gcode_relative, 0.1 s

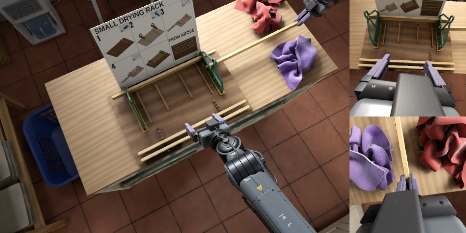R 371 -344 951, 18 34 -92, 87 -49 0, 11. L 484 367 1090, 57 -32 -76, -57 -82 -9, 94. Base. Camera 451 585 1880, 15 -23 -96, -83 -56 0

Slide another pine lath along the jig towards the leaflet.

T1 G91 G1 X7.7 Y13.9 Z-0.7 A0.0 B0.0 C0.0 S0.0
